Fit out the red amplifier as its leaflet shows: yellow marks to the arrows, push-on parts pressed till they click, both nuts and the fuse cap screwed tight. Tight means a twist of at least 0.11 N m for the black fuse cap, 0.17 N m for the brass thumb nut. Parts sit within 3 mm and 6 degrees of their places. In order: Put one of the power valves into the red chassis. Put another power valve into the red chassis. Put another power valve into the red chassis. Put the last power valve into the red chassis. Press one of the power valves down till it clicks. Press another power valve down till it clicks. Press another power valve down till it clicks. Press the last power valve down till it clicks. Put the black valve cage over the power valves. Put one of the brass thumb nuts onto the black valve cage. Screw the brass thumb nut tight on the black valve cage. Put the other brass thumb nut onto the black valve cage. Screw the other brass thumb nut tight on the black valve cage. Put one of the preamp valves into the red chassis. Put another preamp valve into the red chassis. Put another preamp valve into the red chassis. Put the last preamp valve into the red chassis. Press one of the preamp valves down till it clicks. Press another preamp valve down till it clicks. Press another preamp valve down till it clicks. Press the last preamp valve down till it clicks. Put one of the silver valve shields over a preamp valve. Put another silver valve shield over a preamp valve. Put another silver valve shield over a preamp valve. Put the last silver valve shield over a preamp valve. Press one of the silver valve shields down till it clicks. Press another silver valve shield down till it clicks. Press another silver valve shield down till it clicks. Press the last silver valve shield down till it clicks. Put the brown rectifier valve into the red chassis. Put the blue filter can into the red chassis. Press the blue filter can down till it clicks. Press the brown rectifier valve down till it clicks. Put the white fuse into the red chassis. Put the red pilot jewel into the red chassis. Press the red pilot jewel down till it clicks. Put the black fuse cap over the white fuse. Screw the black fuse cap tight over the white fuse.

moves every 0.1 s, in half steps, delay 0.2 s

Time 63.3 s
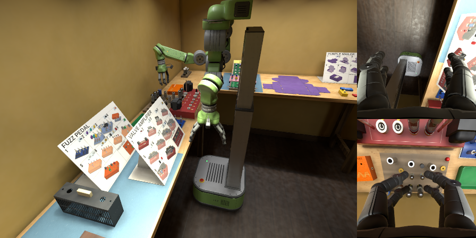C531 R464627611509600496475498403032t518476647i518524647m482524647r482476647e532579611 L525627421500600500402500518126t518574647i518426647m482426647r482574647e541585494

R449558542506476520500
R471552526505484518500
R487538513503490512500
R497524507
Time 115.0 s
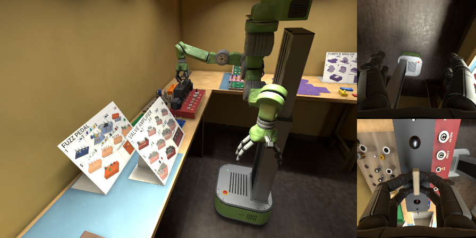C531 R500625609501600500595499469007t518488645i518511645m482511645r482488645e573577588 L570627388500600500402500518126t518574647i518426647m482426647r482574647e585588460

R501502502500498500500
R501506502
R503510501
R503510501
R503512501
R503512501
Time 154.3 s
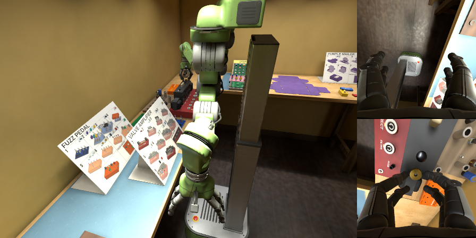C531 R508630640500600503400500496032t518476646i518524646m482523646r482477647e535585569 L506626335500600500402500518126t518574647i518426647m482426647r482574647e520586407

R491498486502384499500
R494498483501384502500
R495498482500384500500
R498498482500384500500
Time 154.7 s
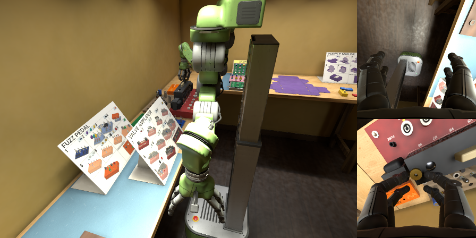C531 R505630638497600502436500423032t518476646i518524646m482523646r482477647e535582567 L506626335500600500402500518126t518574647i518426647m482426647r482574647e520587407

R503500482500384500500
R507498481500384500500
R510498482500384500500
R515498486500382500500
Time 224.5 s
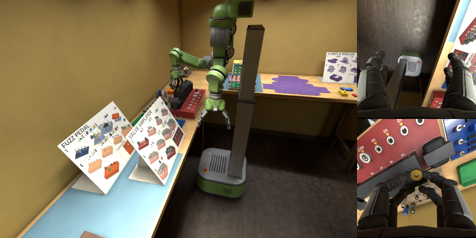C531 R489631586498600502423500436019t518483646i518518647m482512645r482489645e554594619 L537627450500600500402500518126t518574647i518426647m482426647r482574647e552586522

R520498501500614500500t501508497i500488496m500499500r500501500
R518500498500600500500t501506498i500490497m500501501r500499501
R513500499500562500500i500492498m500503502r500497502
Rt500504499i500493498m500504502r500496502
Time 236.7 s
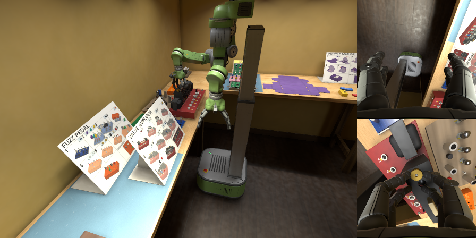C531 R495631586502600503425500566023t518481647i518520647m482518647r482482647e559581622 L537627450500600500402500518126t518574647i518426647m482426647r482574647e552588522

R506498484500612500500t500525487i500465480m500474484r500526484
R504498483500618500500t501518492i500474488m500486493r500513493
R499498484500618500500t501515493i500476490m500489495r500511495
R497496485500618500500t501516493i500475489m500488494r500512494
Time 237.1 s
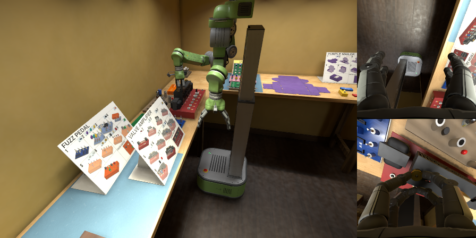C531 R496631582504600500492500600017t518485646i518517645m482505641r482495641e559585621 L537627450500600500402500518126t518574647i518426647m482426647r482574647e552588522

R493498485501616502500e490514492
R490498488501616502500e491508494
R487496491500618500500e488506493 Le500492500
R485498495498618501500t500515493i500477490m500489495r500510495e488512493 Le501490502
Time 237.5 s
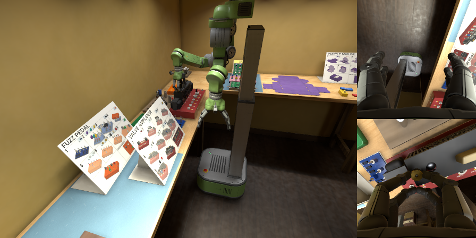C531 R495631579503600498562499578017t519484646i518518646m482505642r482495642e556589619 L537627450500600500402500518126t518574647i518426647m482426647r482574647e552588522

R483498496498618501500
R484498501500618500500e491508497
R484498505500618500500
R487498509500618500500
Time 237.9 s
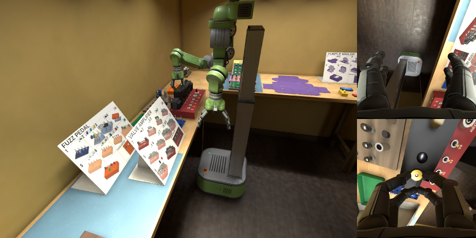C531 R491631578500600496600500494018t519484646i518518646m482506642r482494642e554592618 L537627450500600500402500519126t518574647i518426647m482426647r482574647e552587522

R488498510500618500500e492506498
R490496514500618500500e496496500
R494496516500618500500e498494501
R497498518500618500500t500516493i500477489m500488494r500511494e498498501
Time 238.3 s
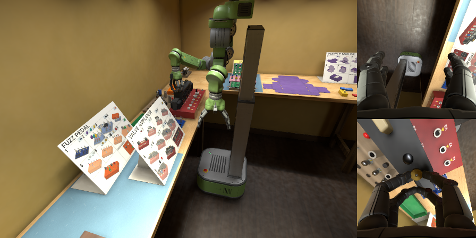C531 R488631579498600497561499421018t518484646i518517646m482506642r482494642e552594617 L537627450500600500402500518126t518574647i518426647m482426647r482574647e552586522

R500498519500618500500e501496502
R505498518500612500500
R507498515500598500500
R506498510500562500500
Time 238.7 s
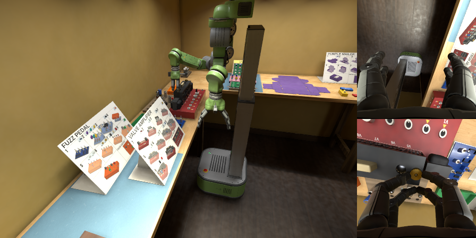C531 R487631583497600500491500400018t517483646i518517646m482506642r482494642e553593618 L537627450500600500402500518126t518574647i518426647m482426647r482574647e552586522

R508498502499524498500
hold
Ri500480491
Rt501512495i500485494m500491496r500508496
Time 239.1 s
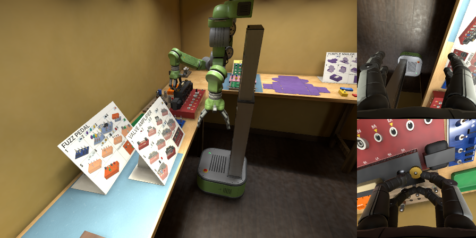C531 R486631585497600502447500415015t517484646i518515645m482506642r482494642e553595619 L536627450500600500402500519126t518574647i518426647m482426647r482574647e552586522

Rt500504499i500495499m500497499r500503499
Rt500499500i500501500m500501500r500499500
Rt500499500i500501500m500501500r500499500
R508498497500494500500t501499500i500502500m500502500r500498500
R505498497500474500500t501499500i500502500m500502500r500498500
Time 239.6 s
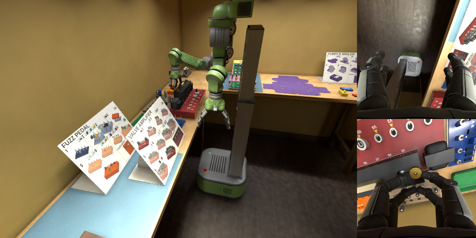C531 R487631585497600502447500415019t516482647i518517645m482507643r482493642e553595619 L537627450500600500402500518126t518574647i518426647m482426647r482574647e552586522

R503500493500454500500t501496499i500505500m500508501r500492501
R500500493500444500500t501494499i500507500m500512502r500489502
R500500493500446500500m500512503r500488503
R500498496500464500500t501498501i500503501m500509503r500491503
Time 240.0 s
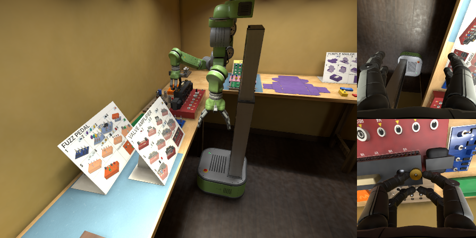C531 R487631584497600501462500408024t517479647i518519646m482509643r482490642e553594619 L537627450500600500402500518126t518574647i518426647m482426647r482574647e552586522

Rt501501501i500500501m500506502r500494502
hold
Rr500498501
hold
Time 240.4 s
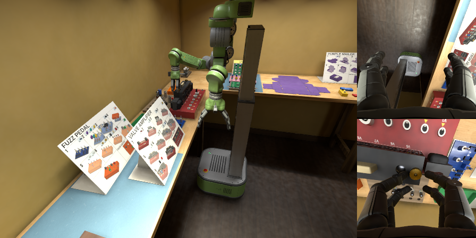C531 R487631583497600500487500401034t518475647i518525646m482522646r482478646e552593618 L537627450500600500402500518126t518574647i518426647m482426647r482574647e552586522

hold
R505500504t500506500i500495500m500495500r500505500
R507500503i500490500m500491500r500510500
R507500503500502500500t500506500i500493500m500494500r500505500
Rt500506500i500495500m500496500r500505500
Rt500507498i500490497m500492498r500509497
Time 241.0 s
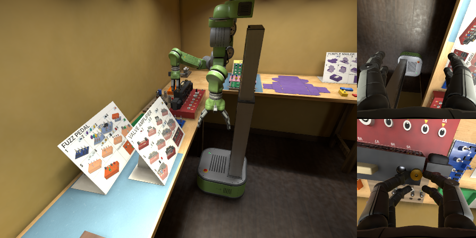C531 R487631583497600500487500401022t519481647i518519647m482518646r482482647e553593618 L537627450500600500402500518126t518574647i518426647m482426647r482574647e552586523

R504500502500502500500t500521490i500470485m500473486r500529485
Rt500532481i500454469m500459472r500542471
R501500502500504500500t500532481i500454469r500534475
R503498505500522500500t500531483i500455471m500469480r500530480
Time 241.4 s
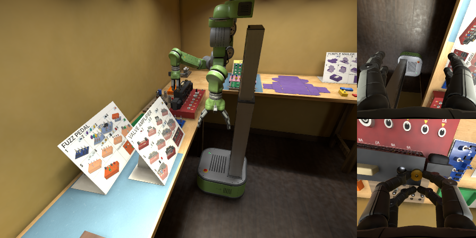C531 R487631583497600501485500401018t518484646i518517647m482506642r482495642e553593618 L537627450500600500402500518126t518574647i518426647m482426647r482574647e552586523

R504498507500542500500t500528485i500459475m500472483r500527483
R505498508500554500500
R504498509500554500500i500460476m500474483r500526483
R504498507500534500500t502527486i500460477m500474484r500525484
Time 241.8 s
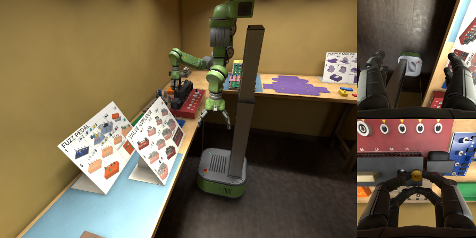C531 R487631584497600501471500404017t517484646i518517646m482505642r482496642e553594619 L537627450500600500402500518126t518574647i518426647m482426647r482574647e552586523

R502498503500514500500i499461478m500475485r500525485
Re507482503
Rt501523488i499465481m500478487r500522487e507482503
Rt500522490i499467483m500480489r500520489
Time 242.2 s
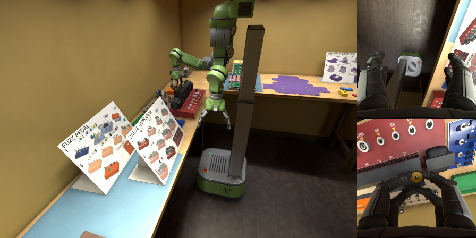C531 R489631584498600502448500414016t519485646i518517646m482505642r482496642e553595619 L537627450500600500402500518126t518574647i518426647m482426647r482574647e552586522

Rt500521490i499468483r500519489
Rt499516493i499475489m500485492r500515492
Rt500506498i500491497m500494498r500505498
Rt500499500i500501500m500501500r500499500
hold
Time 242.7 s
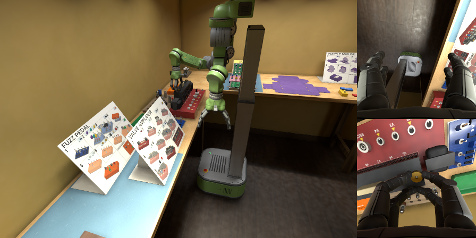C531 R489631584498600502448500415016t519485646i518517646m482506643r482495643e554593619 L537627450500600500402500518126t518574647i518426647m482426647r482574647e552586523

Rt500499499i500501499m500501499r500499499
Rt500498500i500501500m500502500r500498500
Rt500495500i500504500m500508501r500492501
Rt499491500i500506500m500513502r500487503
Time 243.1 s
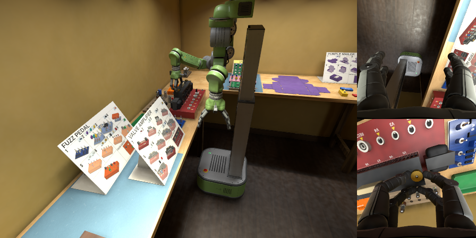C531 R488631584498600502448500415022t519482646i518520647m482508643r482493643e553593619 L537627450500600500402500518126t518574647i518426647m482426647r482574647e552586523

Rt499493500i500507500m500513503r500486503
Rt499498500i500502499m500510502r500489502
Rt500501500
Ri500498500r500496501
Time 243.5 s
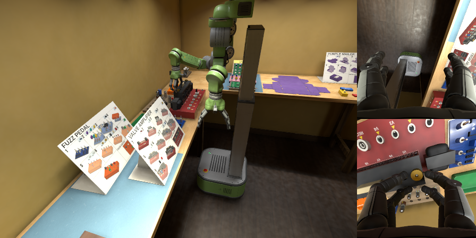C531 R488631585498600502448500415036t518474646i518526647m482520646r482481645e553593619 L537627450500600500402500519126t518574647i518426647m482426647r482574647e552586523

hold
hold
R503498501499500503500t500505500i500496500m500495500r500505500
R503498501499502503500t500511500i500490500m500491500r500510500
Rt500504499i500493498m500494499r500507498
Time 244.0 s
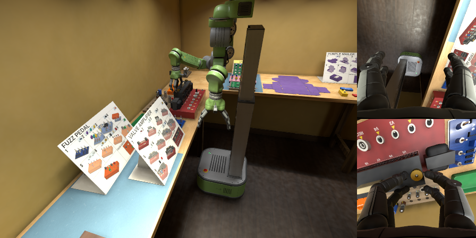C531 R488631585497600502448500415033t518476646i518524647m482523646r482476647e553593619 L537627450500600500402500518126t518574647i518426647m482426647r482574647e552586523

Rt500515494i500476490m500477491r500524490
Rt500527485i500460476m500463477r500537477
R501498502500502500500t500535479i500452466m500457469r500542469
Rm500467475r500533475
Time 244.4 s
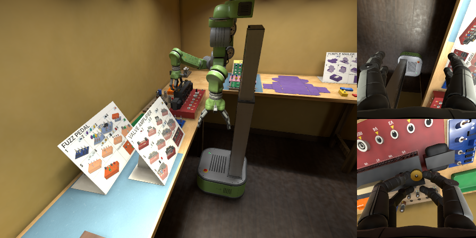C531 R488631584497600502447500415020t518482645i518518646m482508642r482492642e554594619 L537627450500600500402500518126t518574647i518426647m482426647r482574647e552586522

R500496504500506500500t500535479i500453467m500466475r500533476
R502496506500522500500
R503496508500540500500
R504496509500552500500t500533480
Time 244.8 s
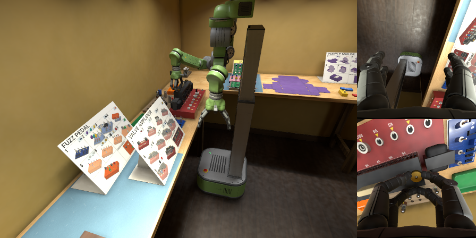C531 R488631584497600502446500416016t519484645i518516645m482505640r482496640e554594619 L537627450500600500402500518126t518574647i518426647m482426647r482574647e552586523

R503496512499554503500
R502496511499538503500
R502498506500516500500
hold
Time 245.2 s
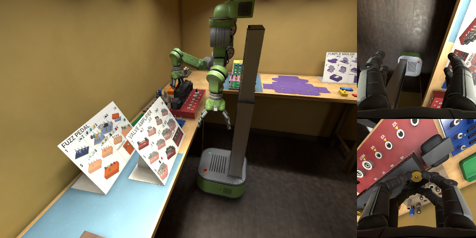C531 R489631585497600503420499440016t518485645i518517645m482505641r482496640e554595619 L537627450500600500402500518126t518574647i518426647m482426647r482574647e552586523

hold
Rt500526486i500461477m500473482r500526483
Rt500509496i500485494m500490495r500510495
Rt500499500i500500501m500500501r500500501
Ri500501500m500501500r500499500
R500498504t500499500i500501500m500501500r500499500
Rt500499499i500502499m500501499r500499499
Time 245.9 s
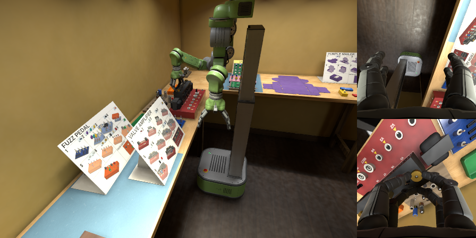C531 R489631585498600503418500443018t518484645i518517646m482506642r482495641e554595619 L537627450500600500402500518126t518574647i518426647m482426647r482574647e552586523

Rt500495500i500504500m500507501r500493501
Rt501493501i500506500m500512503r500488503
Ri500504500m500513503r500486504
Rt501498501i500502500m500510503r500489503
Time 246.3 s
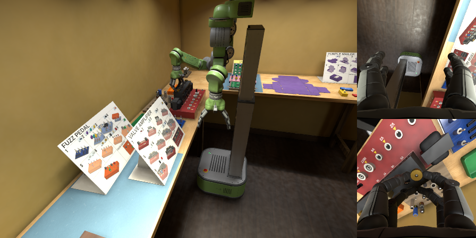C531 R489631586498600503418500443024t518481645i518520646m482509642r482492641e554595619 L537627450500600500402500519126t518574647i518426647m482426647r482574647e552586523

Rm500507502r500493502
Ri500500501r500496502
hold
Rr500498501
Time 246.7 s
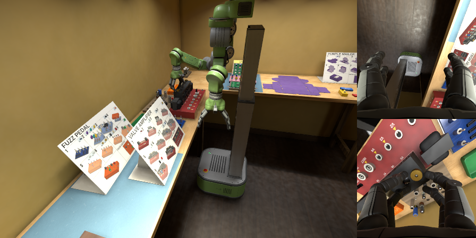C531 R489631586498600503418500443033t519476646i518524646m482522646r482478645e554595619 L537627450500600500402500518126t518574647i518426647m482426647r482574647e552586523

hold
R501496502t500502501i500497500m500498501r500502500
R501484502t500504499i500493498m500494499r500507498
R499472503t500514495i500478492m500479493r500522492
R486472511500496500500t500504498i500494498m500494498r500506498
R466482522502490499500t500498502i500505502m500504502r500495502
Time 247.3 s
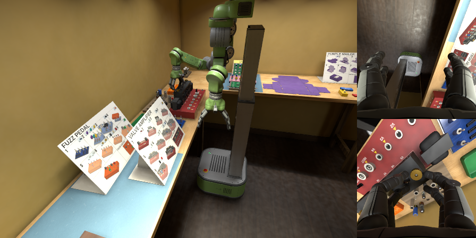C531 R489630586498600503418500443029t519478647i518522647m482522647r482478647e554594619 L537627450500600500402500518126t518574647i518426647m482426647r482574647e552586522

R440502536503484498500t500493503m500511504
R419524547504480500500
R409544554504482502500
R408558557503484508500r500499500
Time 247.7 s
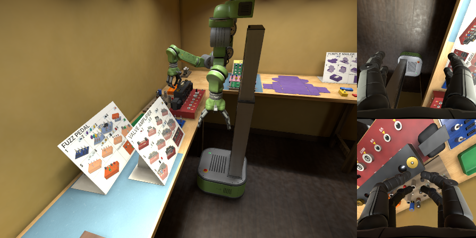C531 R482627590499600504422501438022t519480646i518518646m482518646r482481646e548590619 L537627450500600500402500518126t518574647i518426647m482426647r482574647e552586522

R411568555504486509500
R416570551504488509500
R428568544501492509500
R443562537501494509500
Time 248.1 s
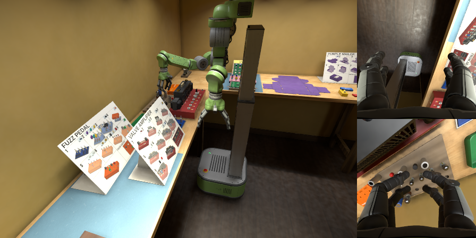C531 R462638601496600507430502429027t519479646i518521647m482521647r482478647e536593621 L537627450500600500402500518126t518574647i518426647m482426647r482574647e552586523

R464550525
R483536514500496504500
R494520506
R499508503
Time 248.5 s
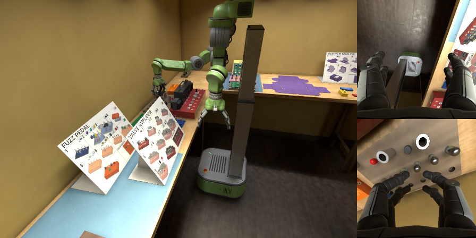C531 R449651609492599508433501426027t519479646i518521647m482521647r482478647e529593623 L537627450500600500402500518126t518574647i518426647m482426647r482574647e552586523

hold
hold
hold
R503508501t500502500i500497499m500497499r500503499
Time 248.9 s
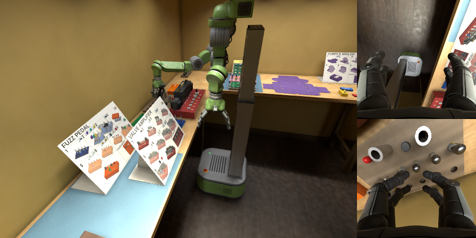C531 R448654609491599508434500425027t519479646i518521647m482521647r482478647e529593623 L537627450500600500402500518126t518574647i518426647m482426647r482574647e552586522

R504518500501500502500t500506498i500490497m500490497r500509497
R504524500t500502499i500496499m500496499r500503499
R503524501t500499501i500502501m500502501r500499501
R503522501
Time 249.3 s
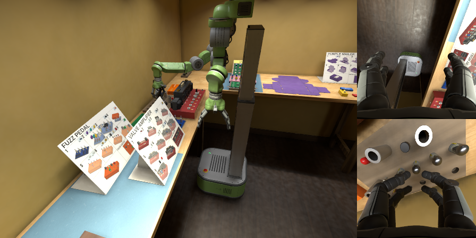C531 R448657609490599508434500425019t519482646i518517645m482516645r482483645e529594623 L537627450500600500402500518126t518574647i518426647m482426647r482574647e552586522

R504520502
R504512502
Rr500499500
hold
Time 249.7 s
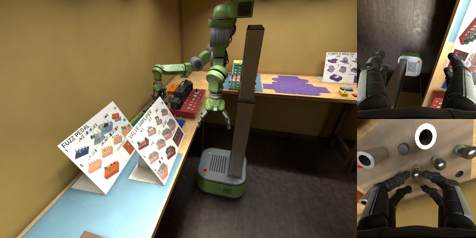C531 R449662609491599508434500425025t519480647i518520647m482520647r482480647e529595623 L537627450500600500402500518126t518574647i518426647m482426647r482574647e552586522

hold
Rt500506500i500495500m500495500r500505500
Rr500505500
Ri500494500m500495500r500505500
Rt500503499i500496499m500497499r500502499
Rt500506497i500491496m500493497r500506497
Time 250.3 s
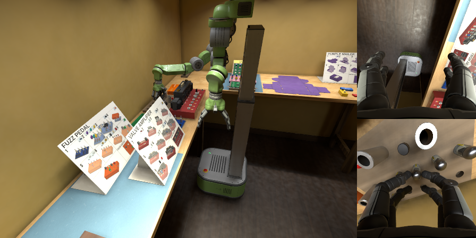C531 R448662609490599508434500425019t519483647i518518647m482517647r482483647e529595623 L537627450500600500402500518126t518574647i518426647m482426647r482574647e552586522

Rt500509495i500487494m500489495r500510495
R503490501t500510496i500487494r500510496
R504474500i500486495m500493497r500508497
R512450492500496500500r500504499
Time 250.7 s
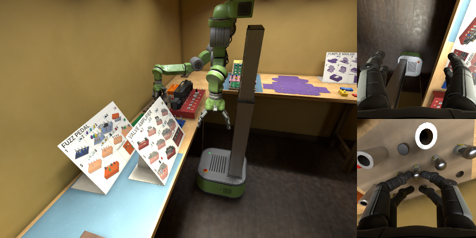C531 R448662609490599508434500425016t519484647i518516646m482510644r482489644e529595623 L537627450500600500402500518126t518574647i518426647m482426647r482574647e552586522

R526430481503490501500m500497499
R542414461504488500500
R559410443503492498500
R569414427501498497500
